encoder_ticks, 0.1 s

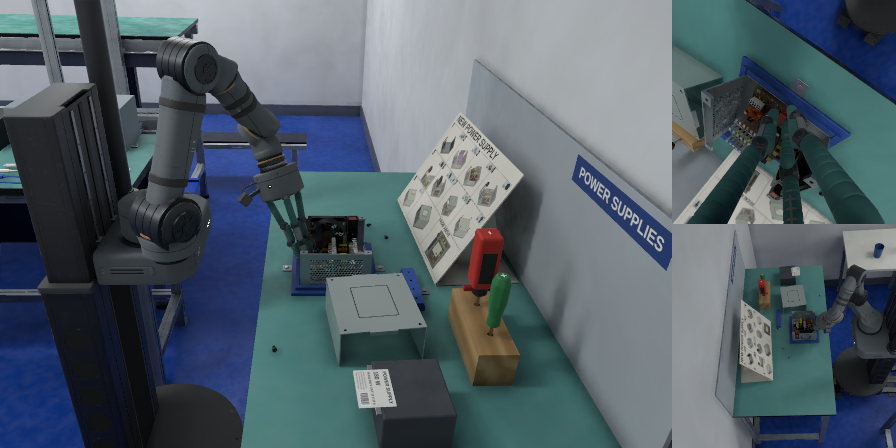R joints 63 -115 12 129 -52 56 -8, 393 -21 39, 33 -31 -89, -88 24 -41, 16. Torso joints 659. Base. Camera 400 -1067 688, 5 87 -48, 100 -4 3
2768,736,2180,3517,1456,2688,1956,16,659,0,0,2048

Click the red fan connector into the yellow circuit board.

2769,734,2183,3519,1455,2684,1963,13,659,0,0,2048
